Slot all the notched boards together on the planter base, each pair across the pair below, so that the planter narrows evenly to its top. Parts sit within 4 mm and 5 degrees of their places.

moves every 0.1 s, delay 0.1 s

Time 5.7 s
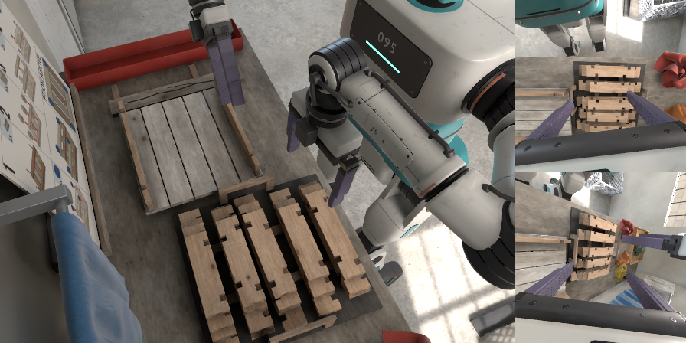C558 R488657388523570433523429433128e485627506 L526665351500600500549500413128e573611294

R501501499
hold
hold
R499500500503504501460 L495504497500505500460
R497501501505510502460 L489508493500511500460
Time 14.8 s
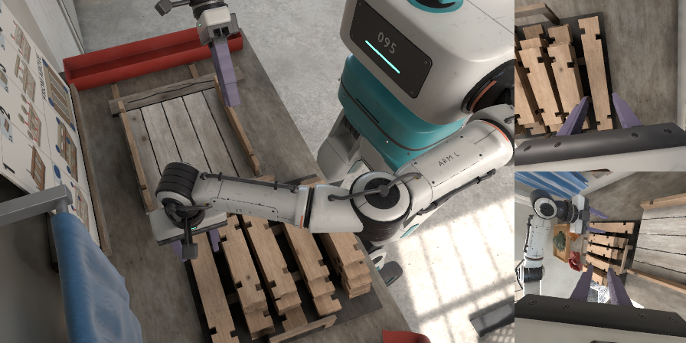C558 R488657388524571434476570567034e487618506 L470707330500600500406500467059e544637319

L501519499
L500520499
L500520500
L500519501
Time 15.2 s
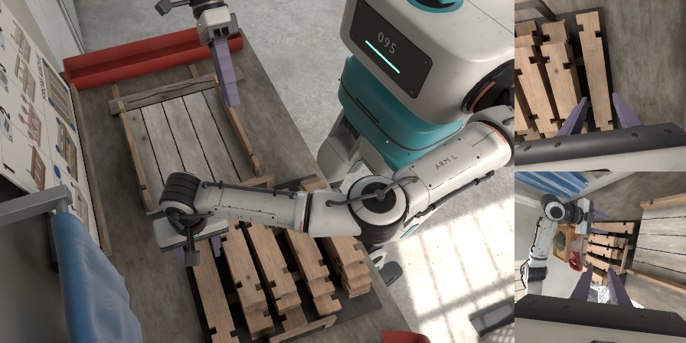C558 R488657388524571434476570567034e487618506 L470715330500600500406501467059e544640320

L500517500
L500513500500500500460
L500507501500500501460
L500502500500500501460
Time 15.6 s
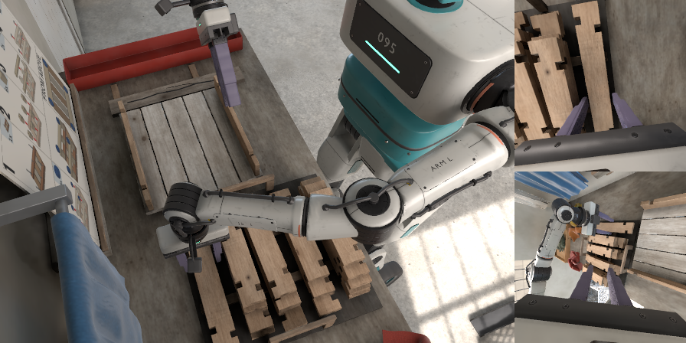C558 R488657388524571434476570567034e487618506 L470722330501600500406501467059e544644321

hold
L500500500500500500460
L500500500500500500490
L500498500500500500490
R500502499 L500490500500500500490e498491499
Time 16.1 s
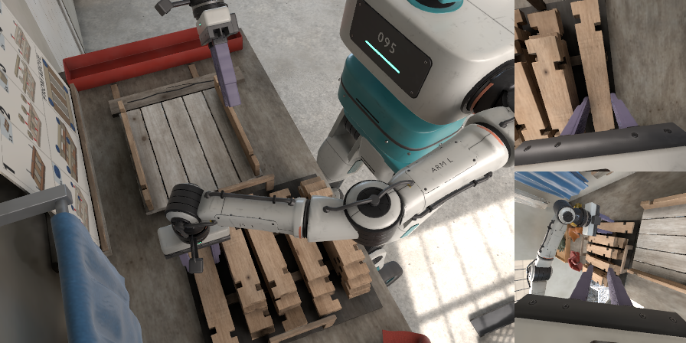C558 R488657388524571434476570567034e487618506 L470722330500600500406500467049e544644321

R501505498 L499478500
R502507497 L500465500
R501508497 L502458502499502501500
R501509496 L506464509498511505500
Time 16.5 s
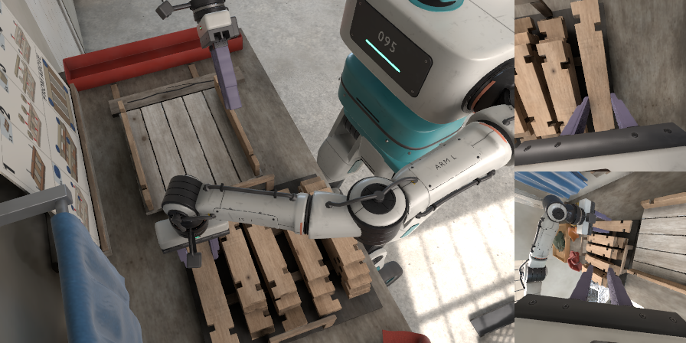C558 R488659387524571434476570567034e486617505 L470714330499600500406499467049e544639319

R502510496 L512476517498520509500
R502511495 L516486521499524511500e525491468
R502513494 L516490522500526512500e526495471
R502515494 L516492523501526512500
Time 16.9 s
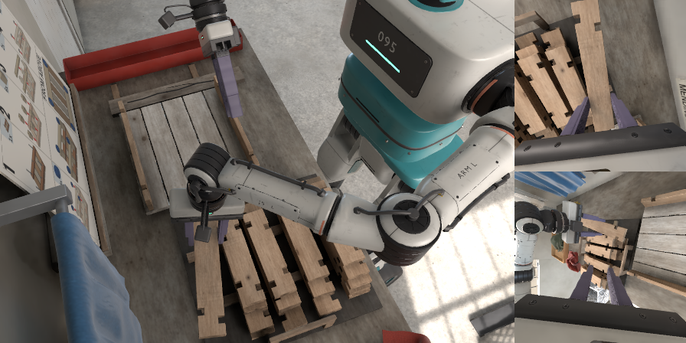C558 R489664385524571434476570567034e485619504 L474702336486599499401486492049e552633308

R502515493 L516492524502526512500
R503516493e496500493 L517493525503526512500
R502516493e496499493 L517492526505526511500
R502514494 L517491526506525511500
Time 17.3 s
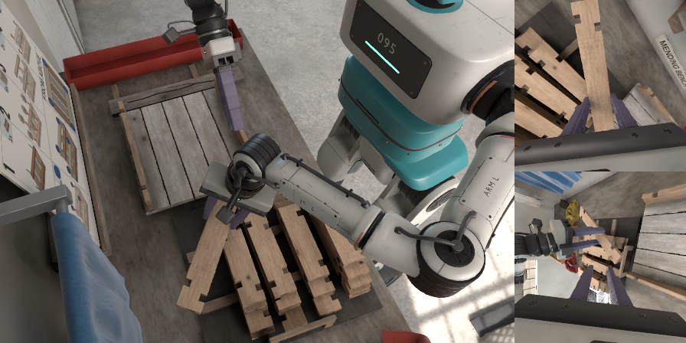C558 R490671382524571434476570567034e483620501 L482698348468594512412466534049e567635295

R502514494 L518492526507525511500
R502513495 L519491527508526510500
R502511495 L519490527509526509500
R502509496 L520490527510526508500
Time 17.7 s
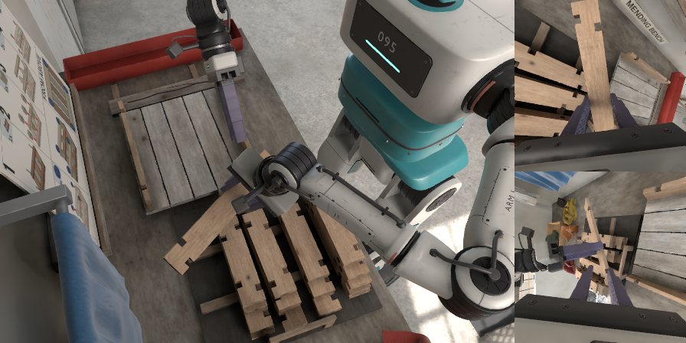C558 R491676380524571434476570567034e482621499 L489695358462587532434450556049e575638291

R501508497 L521491526510525508500
R500506497 L519492523510522507500
R500505498 L516493520509520505500
R501505498 L512494514507515503500
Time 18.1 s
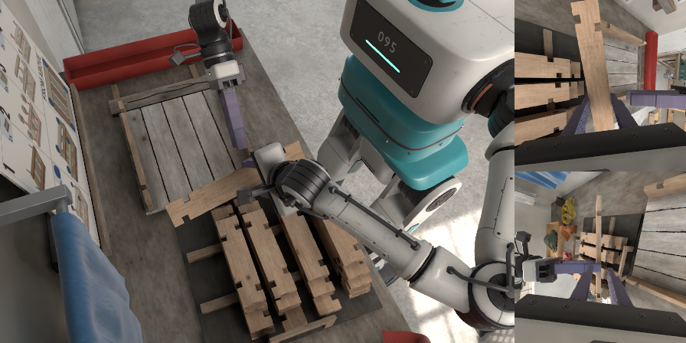C558 R491680378524571434476570567034e481622497 L498691369469576557464435567049e581645289

L508496510504509502500
L504498505502504501500
R500500500
hold
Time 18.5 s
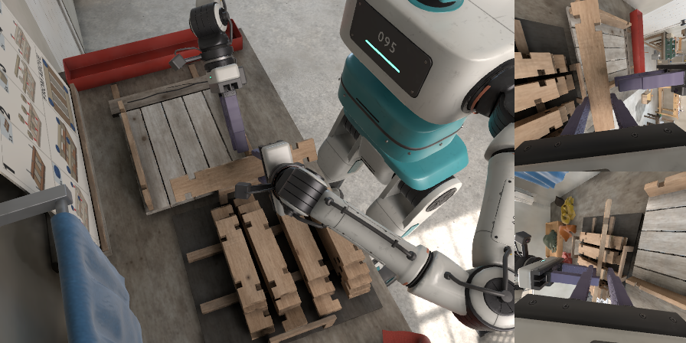C558 R492681377524571434476570567034e481622496 L502689374476571567477429567049e581648289

hold
R502505495
R504511490
R504515486
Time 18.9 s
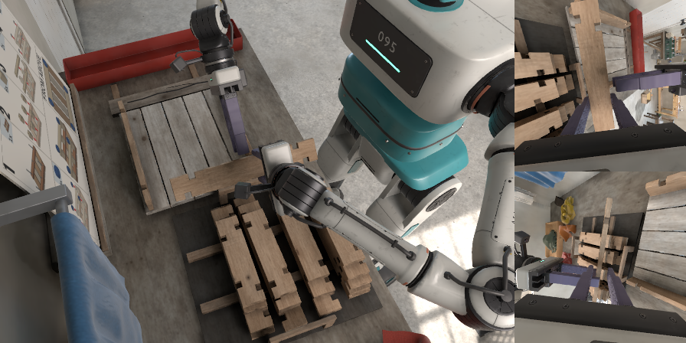C558 R492683376524571434476570567034e480622495 L502689374476571567477429567049e581648289

R504515485
R504513488500501500500
R503509491500501501466
R502504495
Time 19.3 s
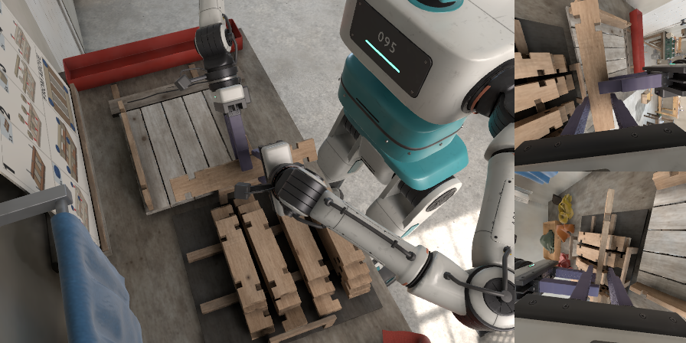C558 R494689370523571434477570567034e478623489 L502689374476571567476429567049e581648289

hold
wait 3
L500499499500500500523
R500501501500500500500
hold
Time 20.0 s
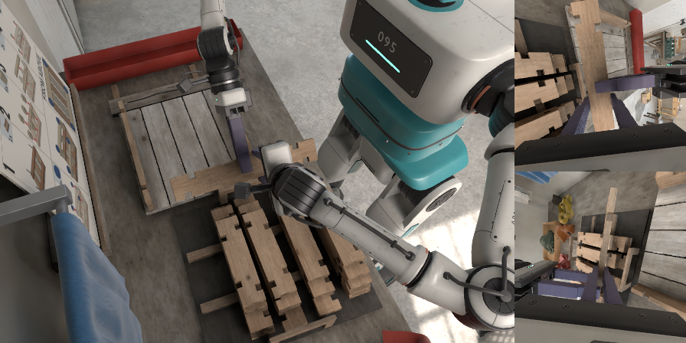C558 R494689369523571433477570567011e477623487 L502689374477570567477429567049e581648289

hold
hold
L501501500
L501500499
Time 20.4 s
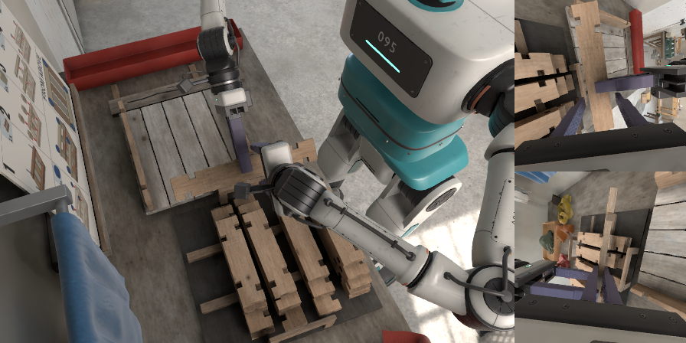C558 R494690370523571434476570567011e477623487 L502689374476570567477429567072e581648289

L502495495
R499499501 L504490490499500500483e507492495
R495500507502500501500 L505488482497495499500e511486493
R489502514505500502500 L504488477495490498500e514483492
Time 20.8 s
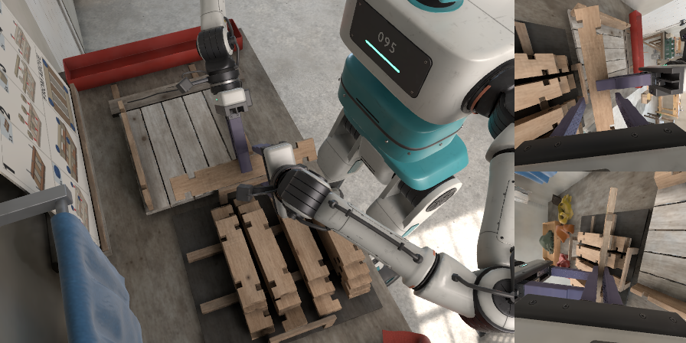C558 R494690370523571434476570567011e477624488 L503686370476571566476430567072e583646288

R484504522509500503500 L501496477492483496500
R479506530512500503500 L499506478490477494500
R473507536514499504500e505489510 L498510479489474492500
R471508540515499505500e505488509 L499510478490473491500
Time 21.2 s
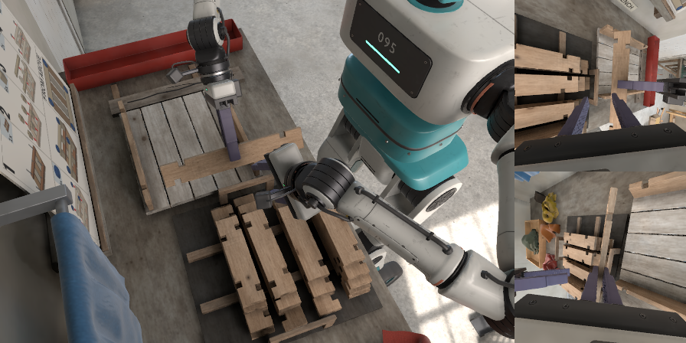C558 R485692383519583447472556578011e479620492 L503686359464582544448443563055e588638285

R469508542516500506500 L499509478491473490500
R469508543516500506500 L500509479491473490500
R469507544515499506500 L501510479492473489500
R469506543515499506500 L502509479494473488500
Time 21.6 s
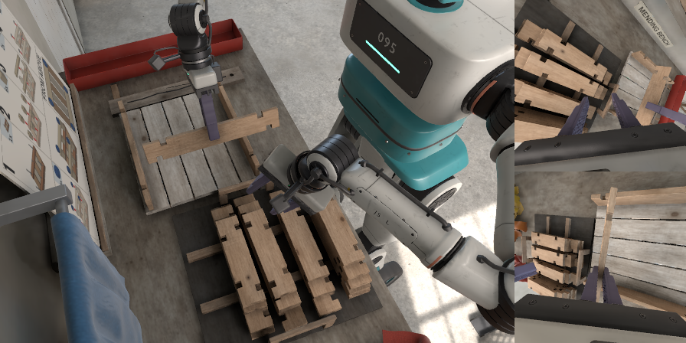C558 R471695402512594467468535588011e481618496 L503690350464592518419460542055e583633287

R469505542514500505500 L503509480495473487500
R469505542512500504500e504495506 L504509480496473487500
R469505543510499504500e503496504 L504509481498473487500e483493508
R469503542510499504500 L504508482499473487500
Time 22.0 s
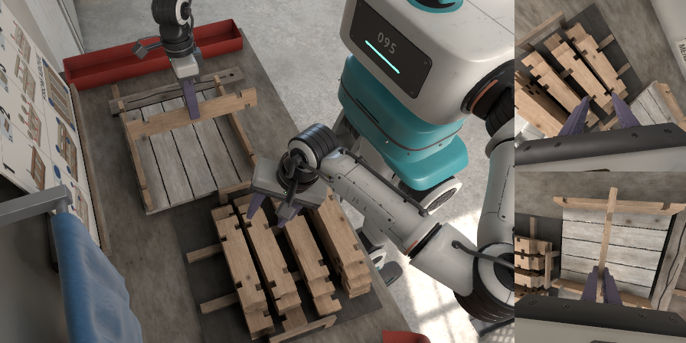C558 R459697418507598483466518592011e482616497 L504694342477597503403477511055e576631289

R470503540509500504500 L504508483500473487500
R472502537508500504500 L504509484502475487500
R477502532507500503500 L503516488502480490500
R482502526506500502500 L502524492501487494500
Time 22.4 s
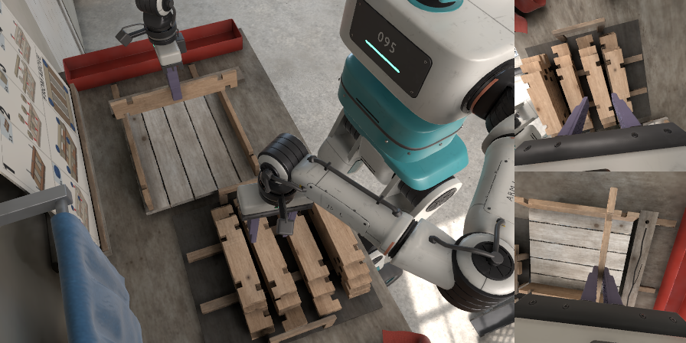C558 R447699435502600495464505593011e484617501 L506698335496600499404496473055e571630292

R488505516 L502524496501494497500
R494507508502500501500 L501519499
R498505503 L499510500
L500504500
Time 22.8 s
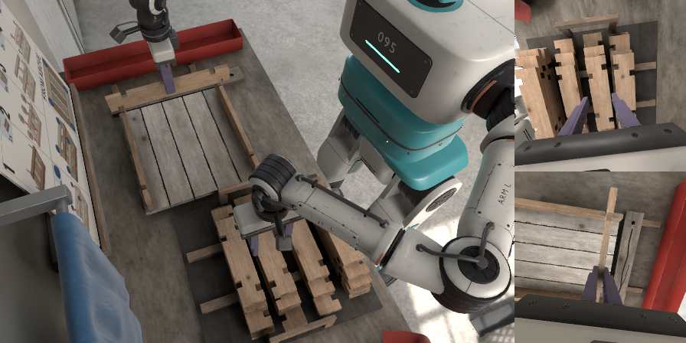C558 R443701441500600500464500593011e484618502 L506707333501600500406501465055e570635293

hold
hold
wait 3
R500503499499499500500 L499502500500499500500
R499506499 L499506500
